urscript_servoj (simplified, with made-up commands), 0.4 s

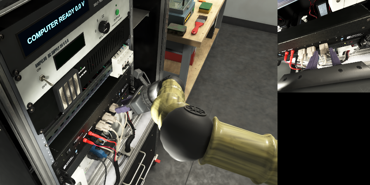R joints -60 78 -62 95 137 65 -101, 651 339 305, 50 58 -64, 71 -70 -8, 36. Torso joints 771. Camera 46 497 966, 68 -25 -69, -34 -94 0
servoj([-1.0412, 1.3667, -1.0756, 1.6659, 2.3835, 1.1266, -1.7714])
rq_move(170)
set_torso([0.771])

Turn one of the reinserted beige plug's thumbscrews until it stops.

servoj([-1.0900, 1.3971, -1.1130, 1.6806, 2.4260, 1.0854, -1.7911])
